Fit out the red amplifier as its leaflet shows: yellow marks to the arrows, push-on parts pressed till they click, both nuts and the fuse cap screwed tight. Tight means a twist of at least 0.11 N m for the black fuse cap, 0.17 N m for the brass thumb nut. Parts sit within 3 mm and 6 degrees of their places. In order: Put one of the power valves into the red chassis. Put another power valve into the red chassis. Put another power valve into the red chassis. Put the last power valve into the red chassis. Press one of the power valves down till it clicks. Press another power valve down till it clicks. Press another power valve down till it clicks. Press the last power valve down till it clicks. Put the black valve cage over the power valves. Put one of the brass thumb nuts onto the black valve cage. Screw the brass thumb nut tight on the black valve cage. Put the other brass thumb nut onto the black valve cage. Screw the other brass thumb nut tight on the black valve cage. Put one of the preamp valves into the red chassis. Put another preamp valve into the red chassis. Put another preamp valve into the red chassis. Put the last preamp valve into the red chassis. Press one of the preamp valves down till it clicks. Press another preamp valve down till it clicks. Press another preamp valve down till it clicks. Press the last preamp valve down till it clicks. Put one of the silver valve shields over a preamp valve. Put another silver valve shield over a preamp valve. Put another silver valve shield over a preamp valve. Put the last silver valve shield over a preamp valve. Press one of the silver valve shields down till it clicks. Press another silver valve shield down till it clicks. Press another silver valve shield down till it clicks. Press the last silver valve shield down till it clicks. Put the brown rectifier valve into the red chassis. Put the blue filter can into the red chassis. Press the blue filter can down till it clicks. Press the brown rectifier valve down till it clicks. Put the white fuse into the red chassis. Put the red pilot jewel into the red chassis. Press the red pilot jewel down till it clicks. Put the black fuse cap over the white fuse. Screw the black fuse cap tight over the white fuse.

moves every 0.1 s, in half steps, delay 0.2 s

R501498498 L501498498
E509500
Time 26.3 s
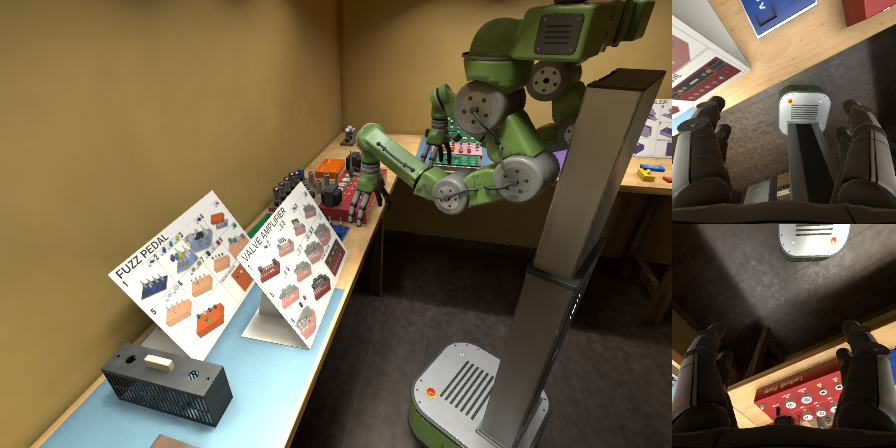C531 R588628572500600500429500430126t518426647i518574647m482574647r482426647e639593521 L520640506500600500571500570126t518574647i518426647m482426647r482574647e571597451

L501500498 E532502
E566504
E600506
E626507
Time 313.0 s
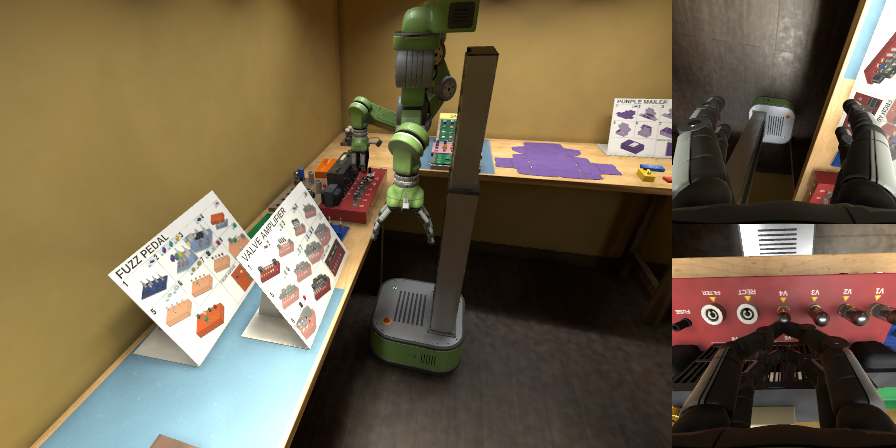C531 R518641598500600500470500405000t519494647i518506646m482507646r482494647e581602634 L537627450500600500402500518126t518574647i518426647m482426647r482574647e552586522

R486434523500502504500t500482500i500519501m500518500r500482500
R469426537t500487500i500514501m500514500
R446434549500504500500t500495500i500507500m500507500r500493500
R424452563497504499500i500502500
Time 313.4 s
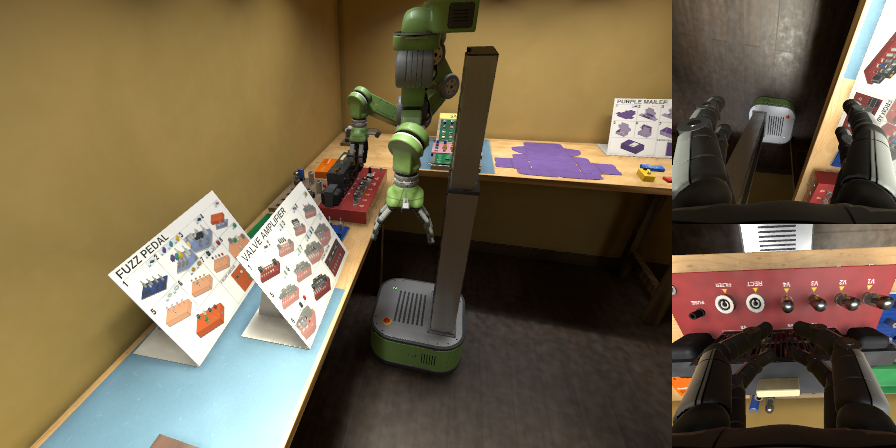C531 R515630602497600500469499405027t519478647i518521647m482520646r482480647e581597634 L537627450500600500402500518126t518574647i518426647m482426647r482574647e552586522

R408478571494502499500
R403506574496494498500t500501500i500499500
R404530576500482500500r500501500
R407548574501474502500t500501500m500499500
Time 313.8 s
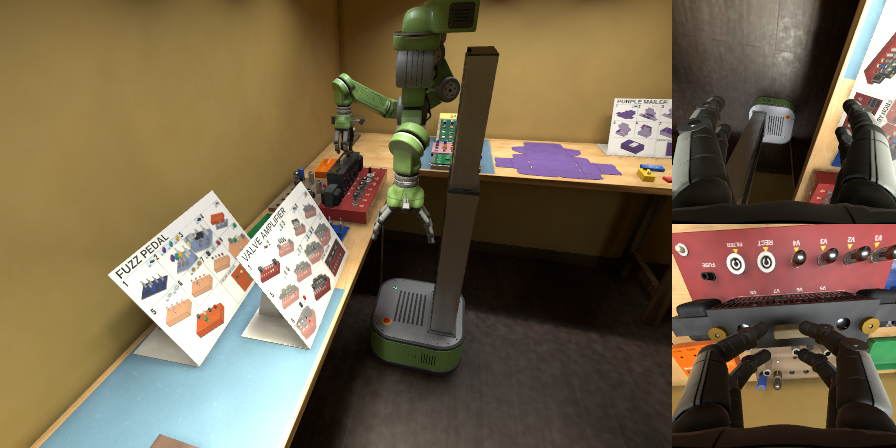C531 R501622613499600498467497406034t519475647i518525647m482524646r482476647e571588633 L537627450500600500402500518126t518574647i518426647m482426647r482574647e552586522

R412560571504468502500
R418570569504466502500
R424576563504468502500
R435576554502474503500
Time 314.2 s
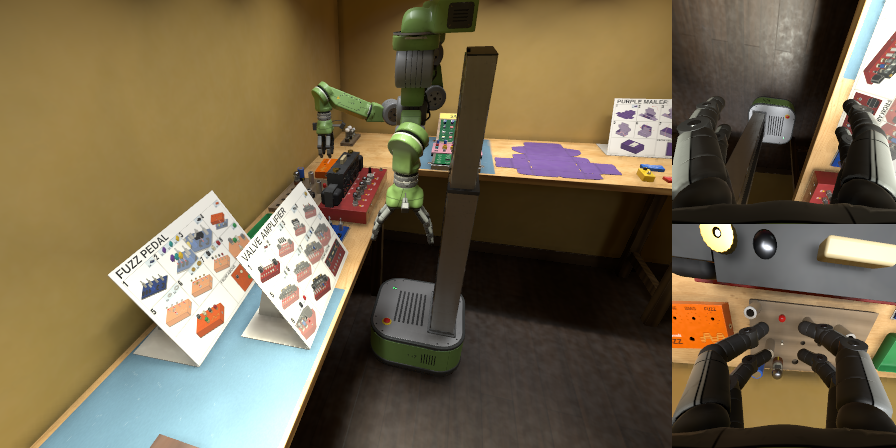C531 R482631628501600498483498401032t519476647i518524647m482524646r482476647e555591635 L537627450500600500402500518126t518574647i518426647m482426647r482574647e552586522

R449568542503480505500
R468554528500486504500
R486538511500492504500
R496522505
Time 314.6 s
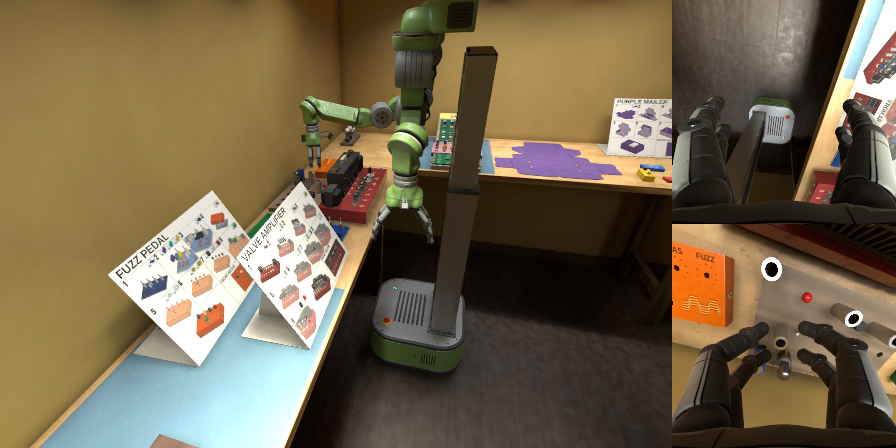C531 R467646639501600500503500400032t519476647i518524647m482523646r482476647e543594638 L537627450500600500402500519126t518574647i518426647m482426647r482574647e552586522

R501510502
Re500474500
hold
hold
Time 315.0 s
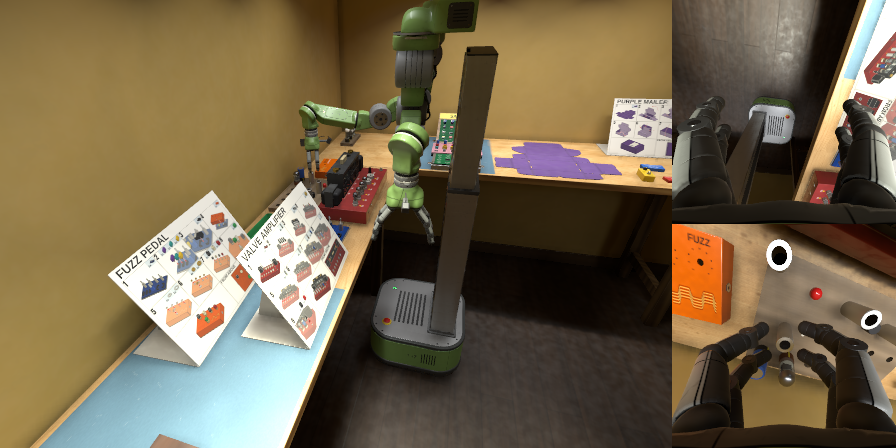C531 R465651641500600500506500400032t519476647i518524647m482523646r482476647e542596639 L537627450500600500402500518126t518574647i518426647m482426647r482574647e552586522

hold
hold
hold
hold
hold
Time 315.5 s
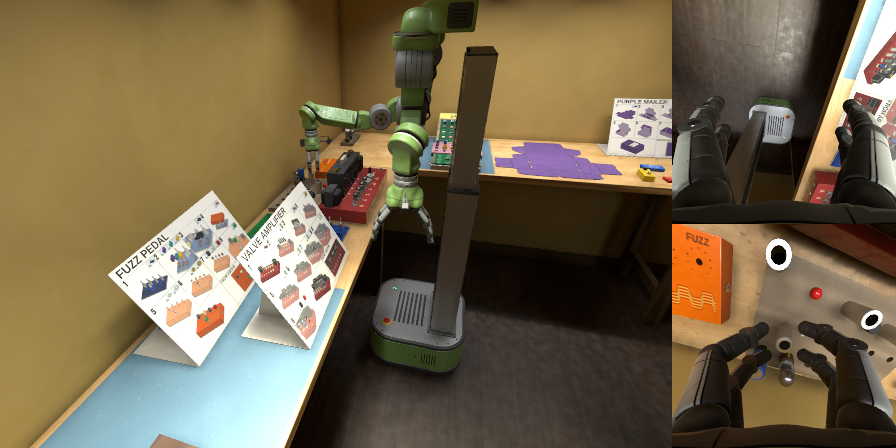C531 R465652641499600500506500400032t519476647i518524647m482523646r482476647e542596638 L537627450500600500402500518126t518574647i518426647m482426647r482574647e552586522

R504498500
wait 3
R504510502
R506524501501500497500
R506530501
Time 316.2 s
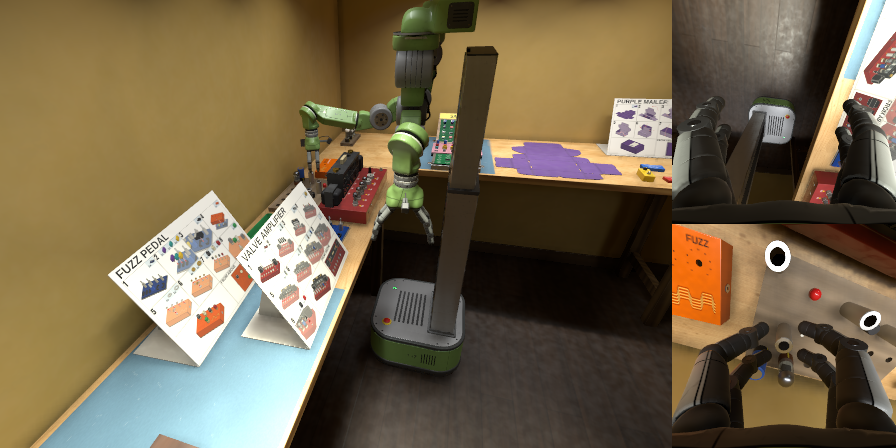C531 R465651641499600500506500400032t519476647i518524647m482523646r482476647e542596638 L537627450500600500402500518126t518574647i518426647m482426647r482574647e552586522

R503528501
R503516501
R503504501
hold
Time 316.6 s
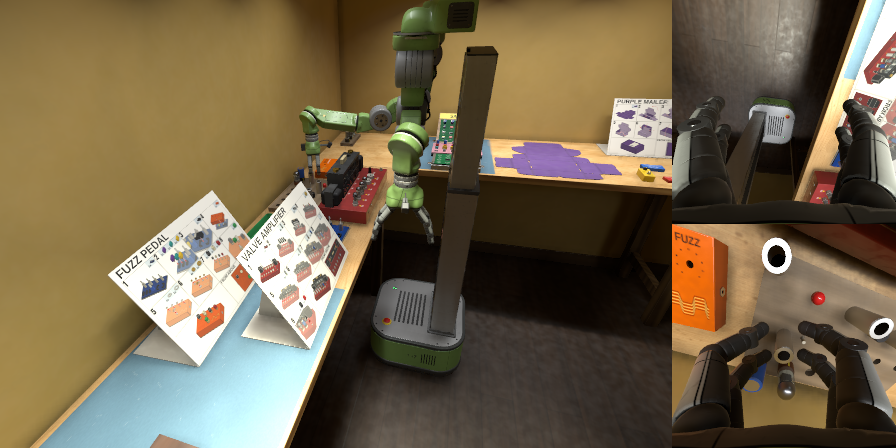C531 R466656641501600500506500400032t519476647i518524647m482523646r482476647e542597638 L537627450500600500402500518126t518574647i518426647m482426647r482574647e552586522

hold
Rt500505500i500494500m500496500r500505500
hold
Rt500505500i500494500m500496500r500505500
Rt500505500i500494500m500496500r500505500
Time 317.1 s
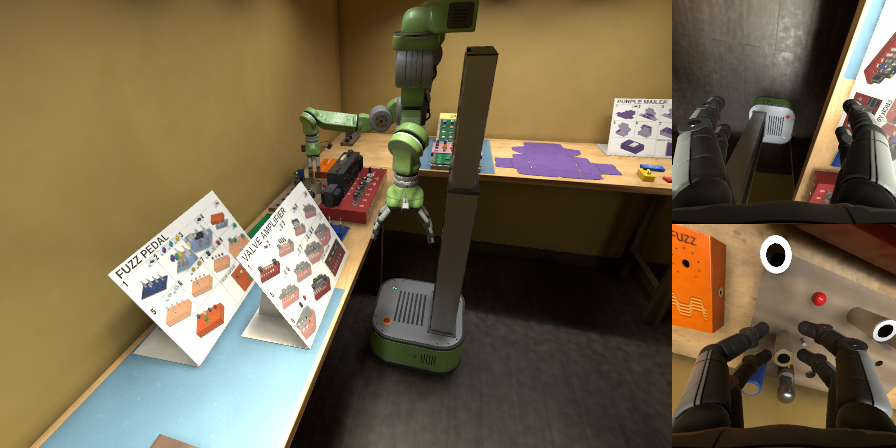C531 R466658641501600500506500400030t519477647i518523647m482523646r482477647e542598638 L537627450500600500402500518126t518574647i518426647m482426647r482574647e552586522

Rt500505500i500494500m500499500r500501500
Rt500505500i500494500m500501500
Rt500505500i500494500
Rt500505500i500494500
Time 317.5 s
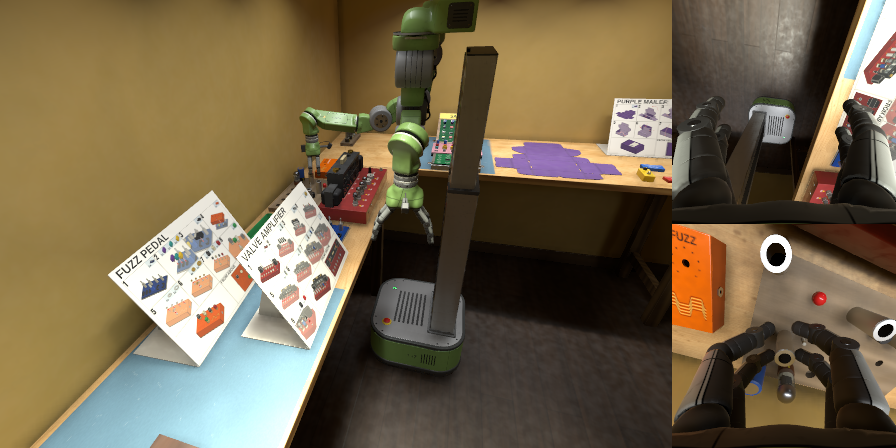C531 R466658641501600500506500400016t519484647i518516647m482520647r482481647e542598638 L537627450500600500402500518126t518574647i518426647m482426647r482574647e552586522

Rt500505500i500494500
Rt500505500i500494500
Rt500505500
Rt500501499i500497498m500498499r500503499
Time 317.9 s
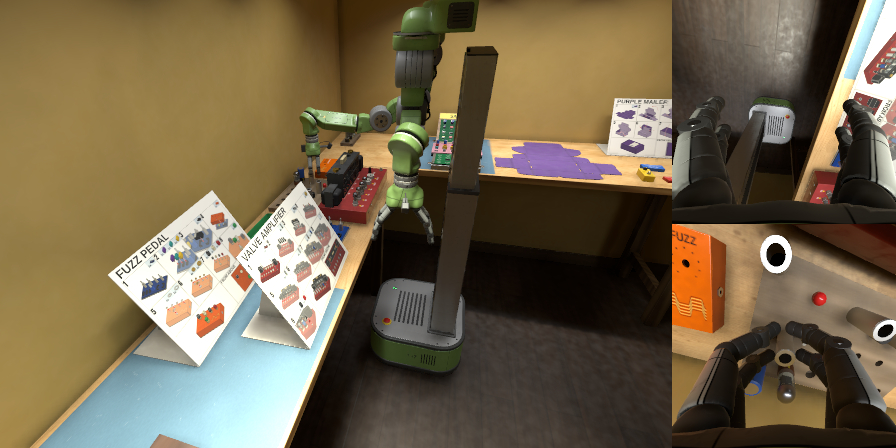C531 R466658641501600500506500400003t519490647i518509647m482521647r482481647e542598638 L537627450500600500402500518126t518574647i518426647m482426647r482574647e552586522

Rt500504498i500493496m500492498r500508498
Rt500502498i500494496m500494498r500507498
Ri500495498m500495499r500505499
hold
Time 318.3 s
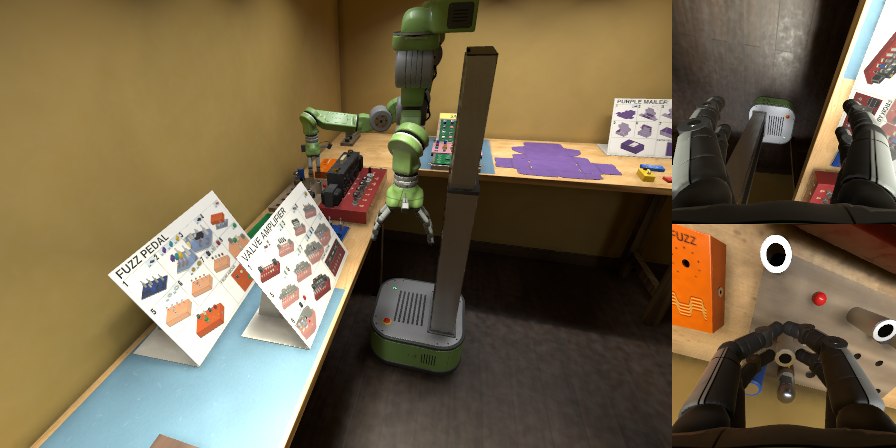C531 R466658641501600500506500400000t519493646i518506646m482521646r482482647e542598638 L537627450500600500402500518126t518574647i518426647m482426647r482574647e552586522

hold
Ri500496498r500505498
hold
hold
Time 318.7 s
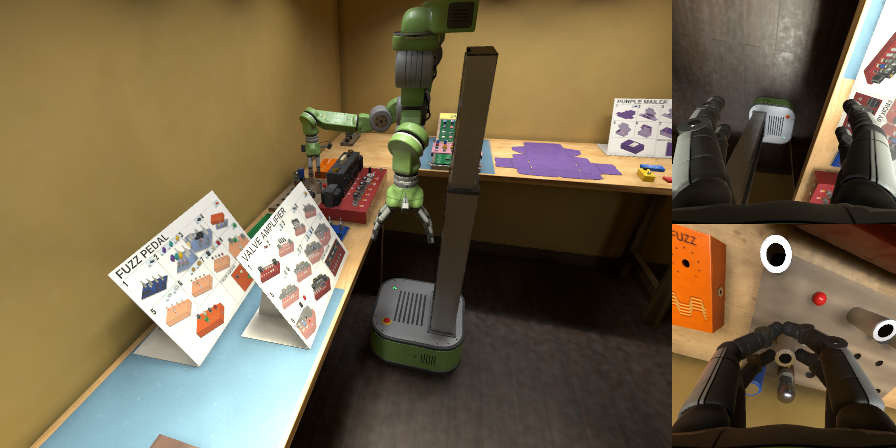C531 R466658641501600500506500400000t519492646i518505646m482520646r482482647e542598638 L537627450500600500402500518126t518574647i518426647m482426647r482574647e552586522

hold
hold
hold
hold
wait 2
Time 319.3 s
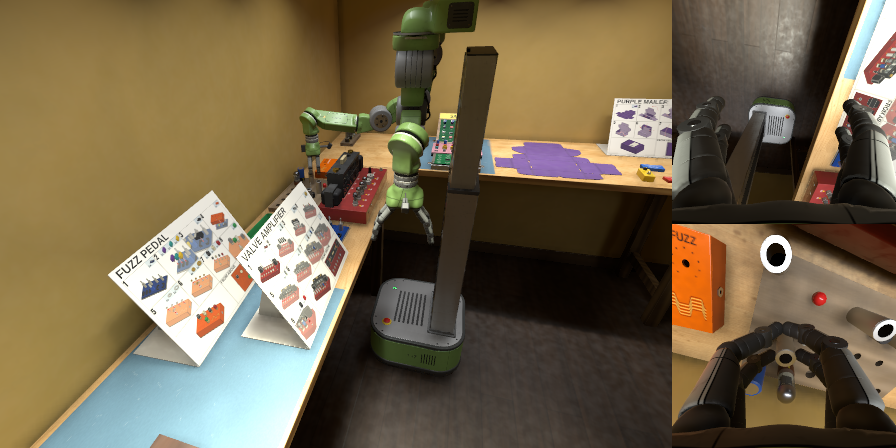C531 R466658641501600500506500400000t519492646i518505646m482521646r482482646e542598638 L537627450500600500402500518126t518574647i518426647m482426647r482574647e552586522

hold
hold
hold
hold
hold
hold
hold
Rt500502499
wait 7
Rt500502499
hold
hold
hold
Ri500497499
hold
hold
hold
hold
hold
hold
R504490500i500496498
R507476496
R516454480499502503500
R531434459501506502500t500503499
R544420439502506503500
R552416426500506504500
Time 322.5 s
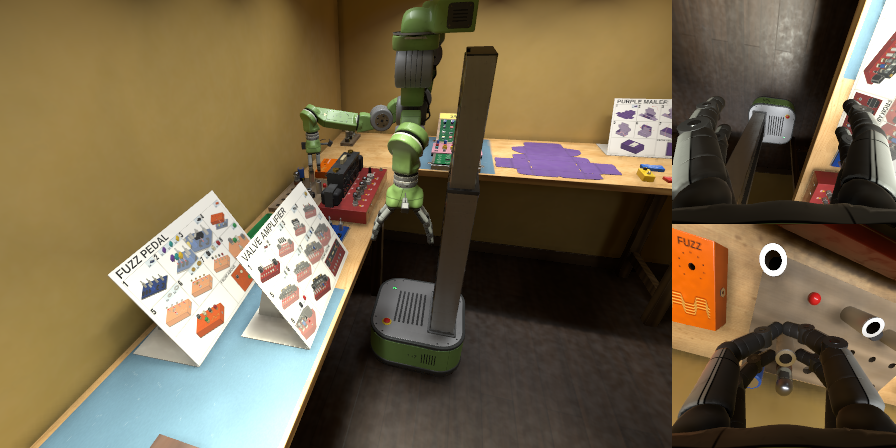C531 R467653639500600500506500400000t519492646i518505646m482521646r482482646e544597638 L537627450500600500402500518126t518574647i518426647m482426647r482574647e552586522

R557416418499506506500t500502500
R557416416499506506500t500502499
R557418416500506507500
R560422416500504507500
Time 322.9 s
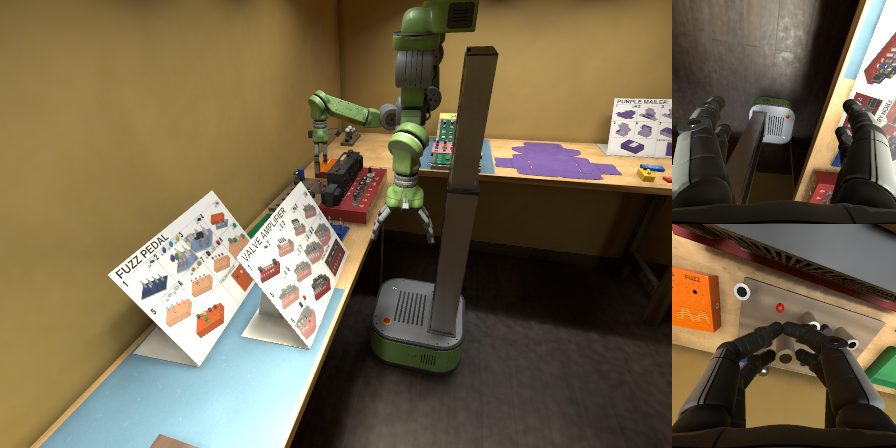C531 R475638627496600501502501400000t519492646i518505646m482521646r482482646e553595633 L537627450500600500402500518126t518574647i518426647m482426647r482574647e552586522

R566430415499500506500
R574444412498496501500
R582464409498490497500
R587484410496486493500
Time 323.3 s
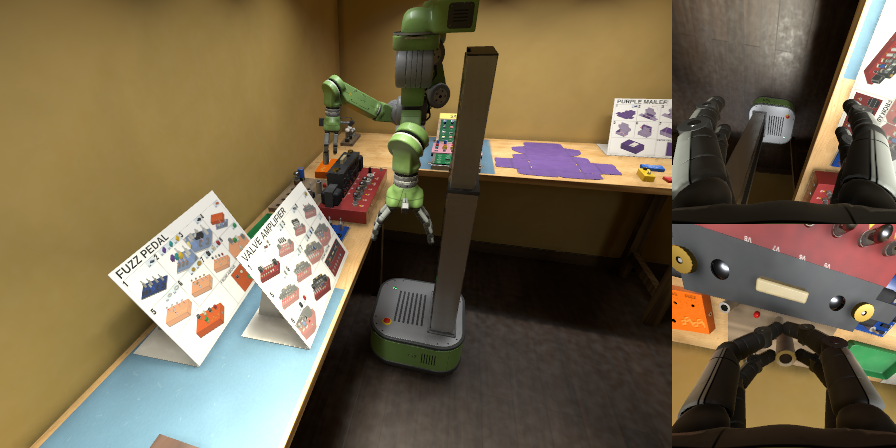C531 R489620606490599501498501400000t519492646i518505646m482521646r482482646e561590628 L537627450500600500402500518126t518574647i518426647m482426647r482574647e552586522

R587506413495486492500e537486495 Le500502500
R582528416496490491500e529500493
R568546425498496489500e517514489
R554562437500502488500e505526485 Le499500498
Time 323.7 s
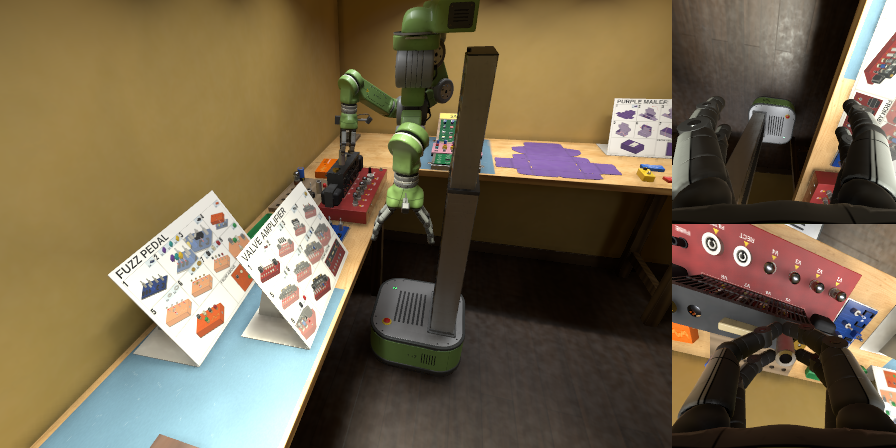C531 R504615590492600499505500400000t519492646i518505646m482521646r482482646e569586626 L537627450500600500402500519126t518574647i518426647m482426647r482574647e552586522

R537558455502504492500e502518489
R522546474501502494500e503512493
R510530489501502497500
R504516500
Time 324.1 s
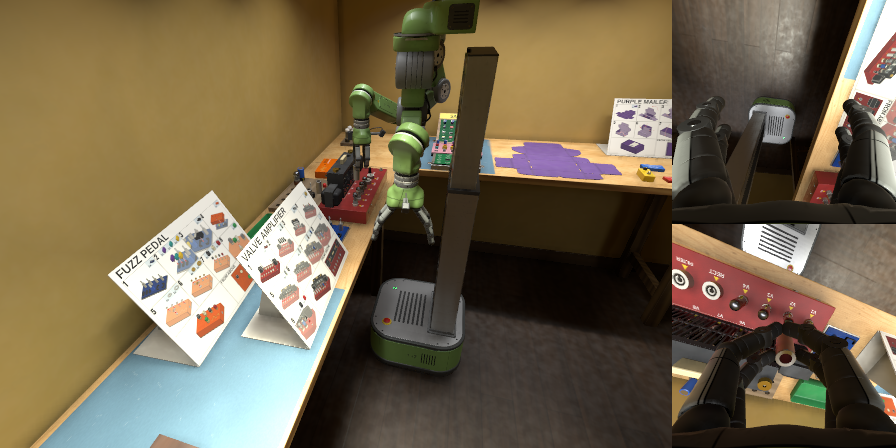C531 R518627574499600500507500400000t519492646i518505646m482521646r482482646e572589624 L537627450500600500402500519126t518574647i518426647m482426647r482574647e552587522

R504506502
hold
R501500502t500502499
hold
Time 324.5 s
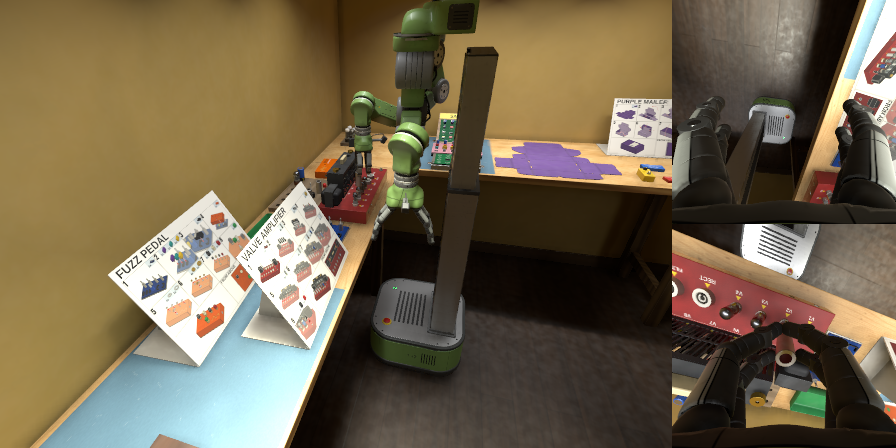C531 R519631572500600500506500400000t519492646i518505646m482521646r482482646e572591624 L537627450500600500402500518126t518574647i518426647m482426647r482574647e552587522

hold
hold
Ri500497499
hold
R499500503
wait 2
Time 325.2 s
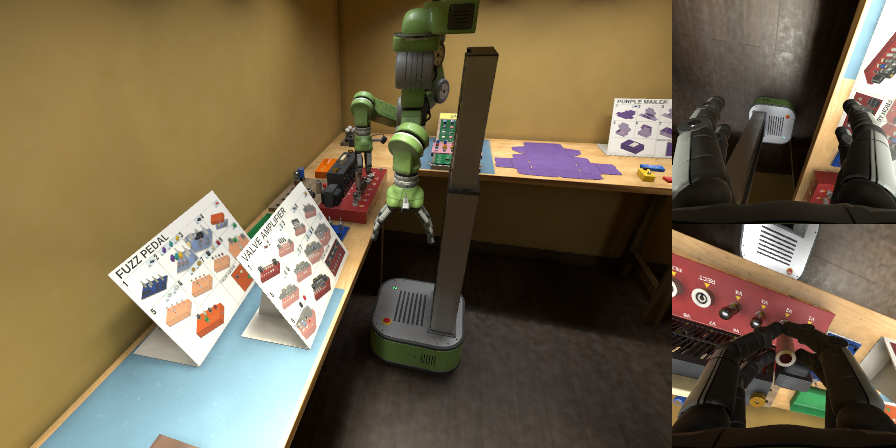C531 R519631572500600500506500400000t519492646i518505646m482521646r482482646e572591624 L537627450500600500402500518126t518574647i518426647m482426647r482574647e552587522

hold
hold
R502502503498500501500
R502504506497498502500
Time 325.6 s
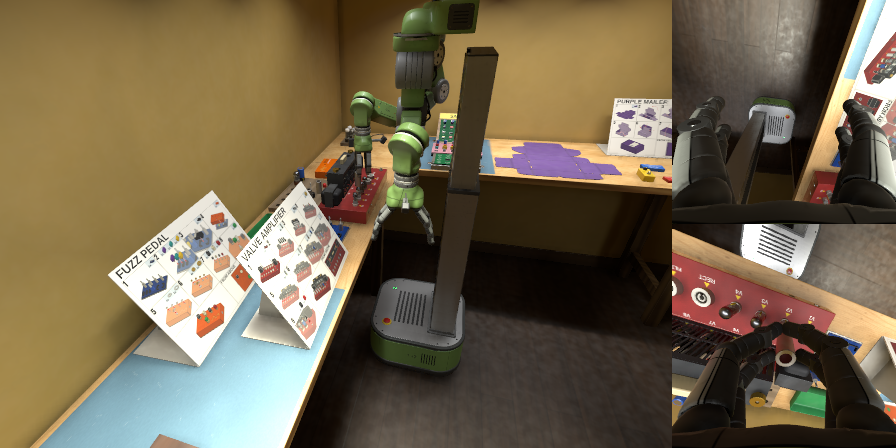C531 R518631573500600500506500400000t519492646i518505646m482521646r482482646e572591623 L537627450500600500402500518126t518574647i518426647m482426647r482574647e552587522

R502508506t500503499i500496498
R502514503498500501500
R501522502
R503528501
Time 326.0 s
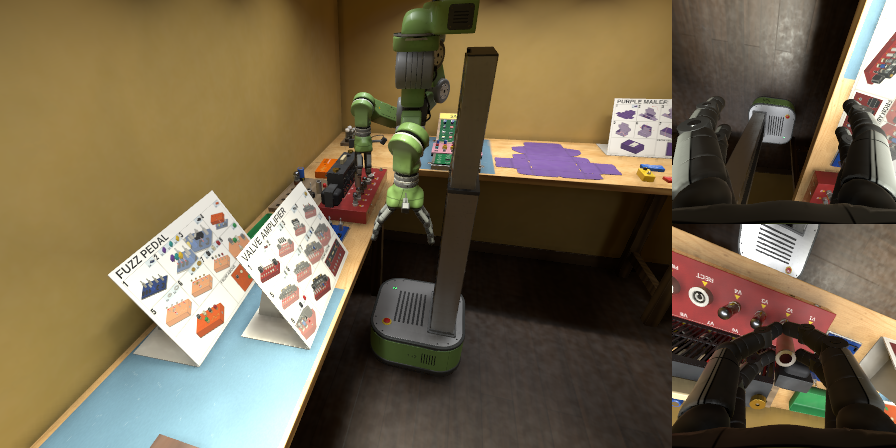C531 R518633573499600499507499400000t519492646i518505646m482521646r482482646e573592624 L537627450500600500402500518126t518574647i518426647m482426647r482574647e552587522

R503534501
R501536502t500502500
R501534502
R501528502500504500500t500502499
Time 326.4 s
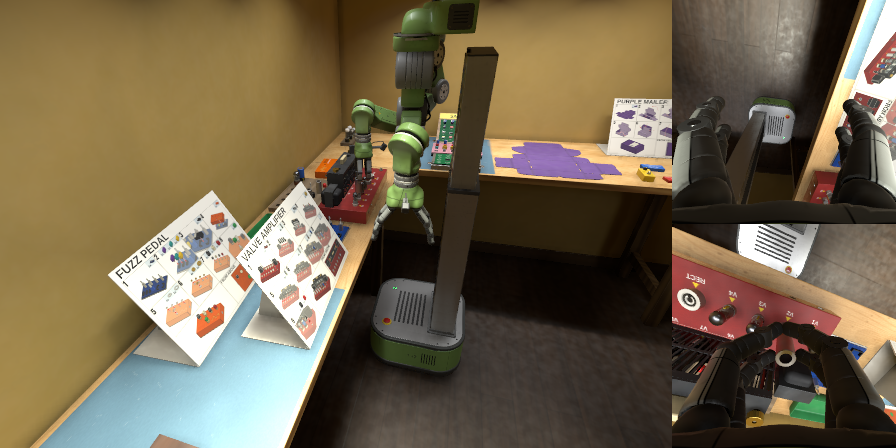C531 R519639573499600499507499400000t519492646i518505646m482521646r482482646e573596625 L537627450500600500402500518126t518574647i518426647m482426647r482574647e552587522

R502520499500524500500
R501510494498544501500
R502506492498554501500
R501506494500550500500
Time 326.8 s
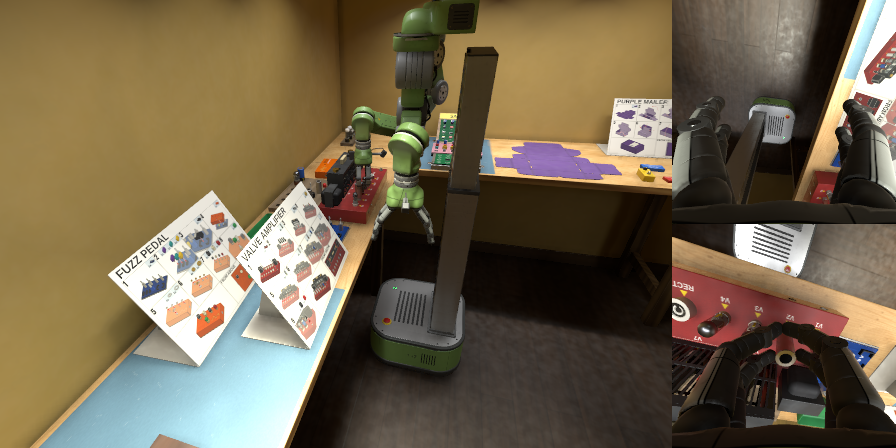C531 R518645573499600499495499400000t519492646i518505646m482521646r482482646e573599625 L537627450500600500402500518126t518574647i518426647m482426647r482574647e552587522

R500506500500512500500
R502506506500468500500
R502504511500446500500
R502502511500446500500e505488508
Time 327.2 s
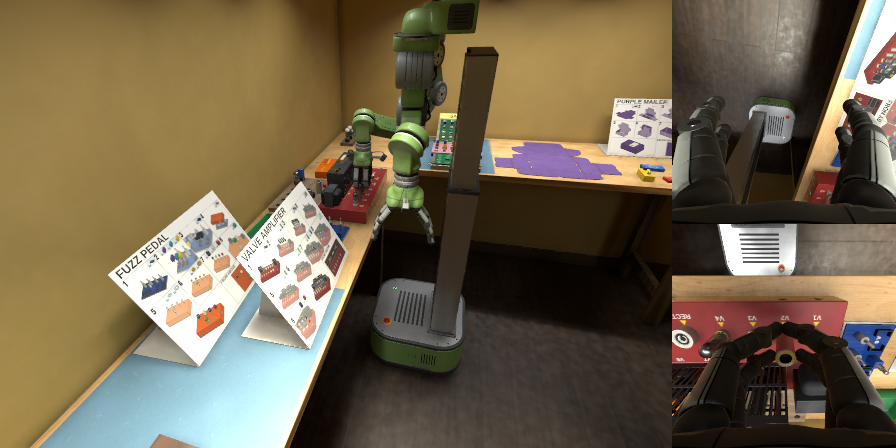C531 R518646571499600499472499404000t519492646i518505646m482521647r482483646e573601624 L537627450500600500402500518126t518574647i518426647m482426647r482574647e552587522

R503502508500466500500e504490507
hold
R501500502500498500500
hold
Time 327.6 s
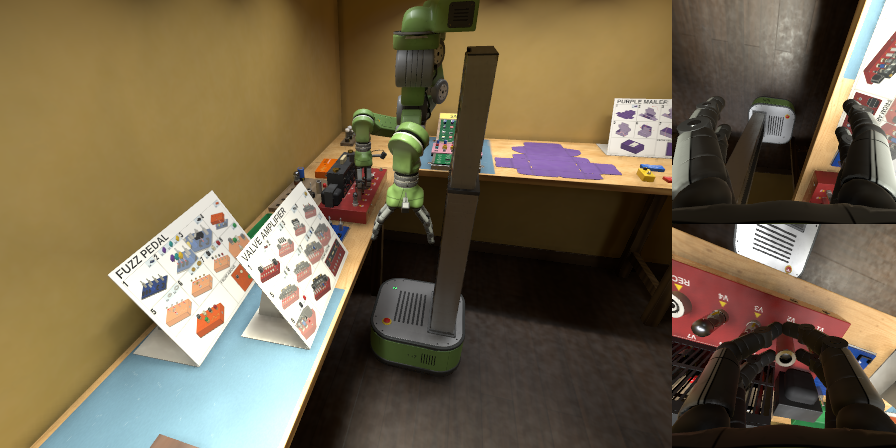C531 R519647573499600499506499400000t519492646i518505646m482521646r482483646e574600626 L537627450500600500402500518126t518574647i518426647m482426647r482574647e552586522

hold
hold
Rt500500499i500499499m500496499r500503499
Rt500493500i500508500m500499499r500499499
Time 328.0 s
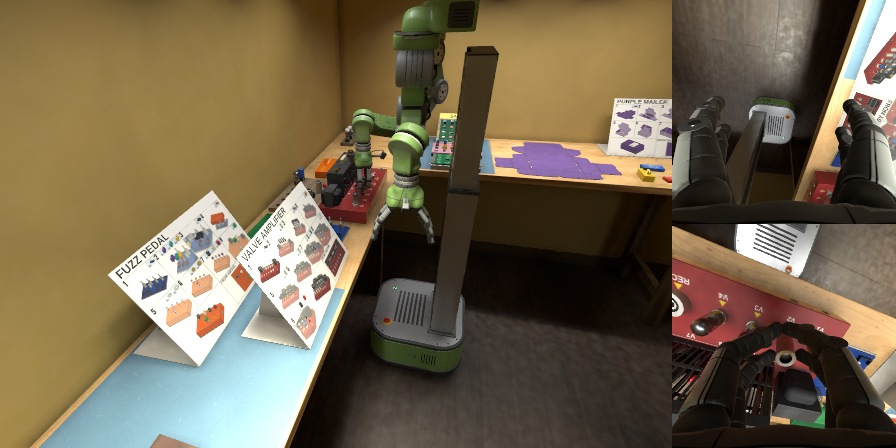C531 R518647573499600499507499400000t519492646i518505646m482521647r482483646e574600626 L537627450500600500402500518126t518574647i518426647m482426647r482574647e552586522

Rt500485501i500517501m500503500r500494500
Rt500484501i500519501m500504500r500493500
Rm500505501r500494501
Rm500503500
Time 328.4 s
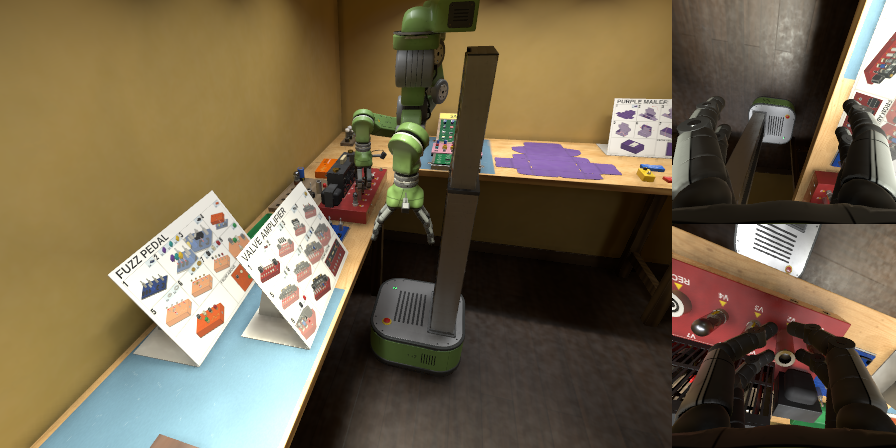C531 R518647573499600499506499400009t519486646i518511646m482521646r482480646e574600626 L537627450500600500402500518126t518574647i518426647m482426647r482574647e552586522

Rr500499500
hold
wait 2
R501484502t500502499i500497499m500497499r500503499
R499468503500502500500t500509498i500487497m500488497r500512497
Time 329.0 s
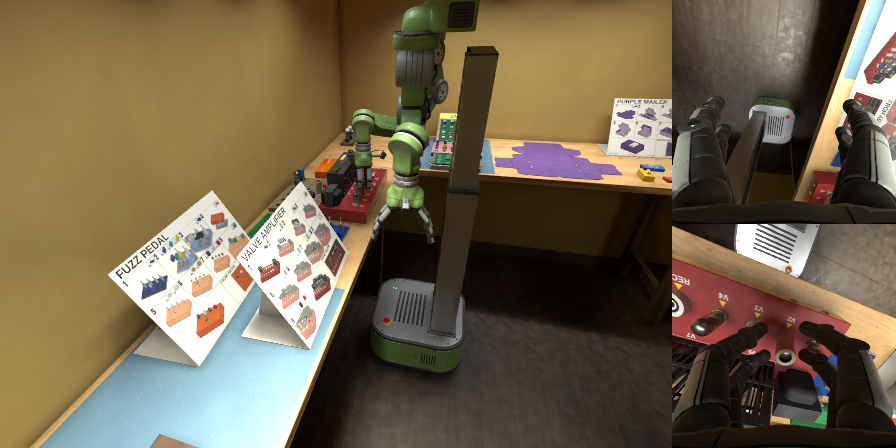C531 R518647573499600499506499400034t519475647i518525647m482525646r482475646e574600626 L537627450500600500402500518126t518574647i518426647m482426647r482574647e552586522

R488448508503514501500t500503499i500496499m500496499r500504499
R470436512504530500500t500510497i500486496m500487496r500513496
R444426520506544501500t500496502i500506502m500505502r500494502
R420430528507548500500t500496502m500506502
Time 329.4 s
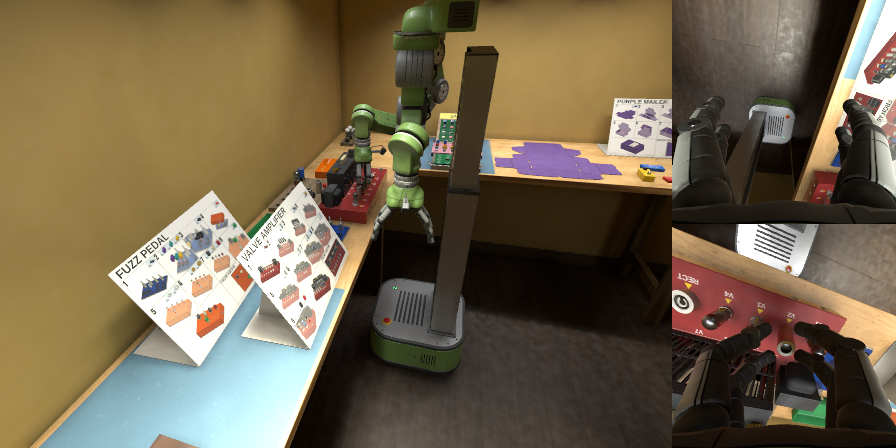C531 R518642573499600499505499400024t518480645i518519645m482520645r482481645e573597625 L537627450500600500402500518126t518574647i518426647m482426647r482574647e552586522

R400446533506534498500
R388466536504518495500
R385490539501506494500t500499500
R386510538500504493500e411466488 Le500502500
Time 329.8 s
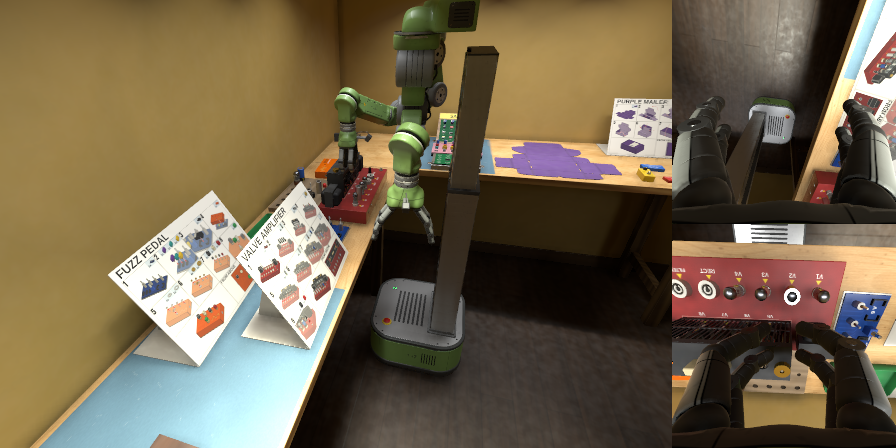C531 R505628578500600503475503403027t519478647i518521646m482521646r482479646e561587619 L537627450500600500402500518126t518574647i518426647m482426647r482574647e552586522

R400532533500518496500e422482493
R416550528499536503500
R434574523498562508500
R447582517496580512500
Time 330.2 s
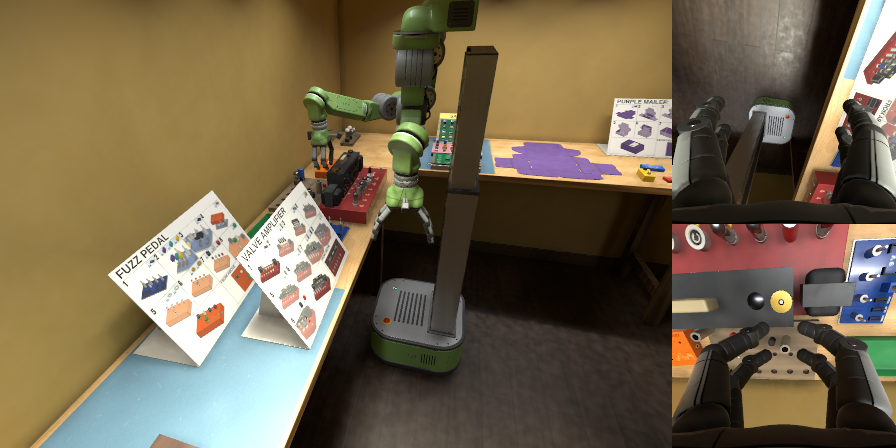C531 R478628586506600504466506406031t519477647i518523647m482523646r482477647e543580616 L537627450500600500402500519126t518574647i518426647m482426647r482574647e552587522

R464582511496572512500
R478566507497552509500
R491548504497530507500
R498530501498514504500
